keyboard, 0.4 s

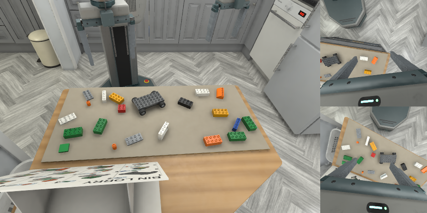R -146 332 520, 0 100 0, 92 0 38, 128. L 288 341 742, 0 100 0, 92 0 38, 128. Base. Camera 594, 4 74 67, 100 -5 0

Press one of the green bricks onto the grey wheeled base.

R> d1 f1 s1 L> d1 f1 s1 B 41 16 -9.7
